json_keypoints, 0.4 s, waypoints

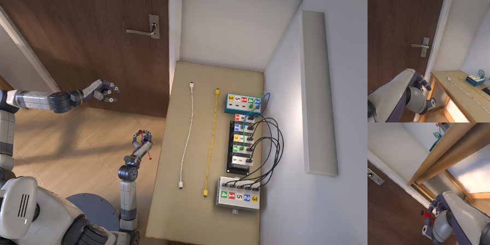R 583 -90 686, 70 71 -11, 71 -70 1, 4, tips 17 32 107, 19 57 109, 7 45 62, -10 43 56, -22 42 51. L 597 21 935, 34 -74 -58, -94 -27 -21, 10, tips 15 -29 124, 15 -64 125, 7 -44 74, -10 -40 66, -21 -39 60. Base. Camera 205 -489 2000, 37 17 -91, 49 -87 4
{"right": {"points": [499.0, -174.5, 699.0, 574.5, -81.3, 686.0, 591.7, -98.3, 686.2], "thumb": [16.5, 31.9, 107.3], "index": [18.8, 56.9, 109.4], "middle": [6.6, 45.4, 62.5], "ring": [-9.8, 43.2, 56.0], "little": [-21.9, 41.9, 50.5]}, "left": {"points": [556.6, 109.8, 1004.2, 583.1, 16.7, 931.7, 611.5, 24.8, 938.0], "thumb": [14.9, -28.7, 124.2], "index": [15.1, -64.3, 125.1], "middle": [6.5, -43.6, 74.2], "ring": [-9.9, -40.1, 65.8], "little": [-21.3, -39.0, 59.7]}, "base": [0.0, 0.0, 0.000]}

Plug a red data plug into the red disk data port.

{"right": {"points": [498.9, -174.6, 804.1, 575.9, -82.9, 791.2, 590.1, -97.0, 791.3], "thumb": [17.0, 43.6, 98.5], "index": [22.8, 38.9, 95.4], "middle": [6.7, 45.4, 62.4], "ring": [-10.0, 43.1, 55.9], "little": [-21.5, 42.0, 50.4]}, "left": {"points": [556.6, 109.8, 1109.1, 582.8, 16.6, 1036.6, 611.7, 24.8, 1043.0], "thumb": [14.2, -28.9, 124.3], "index": [14.9, -64.4, 124.8], "middle": [6.5, -43.6, 74.3], "ring": [-9.9, -40.1, 65.4], "little": [-21.0, -39.0, 59.7]}}
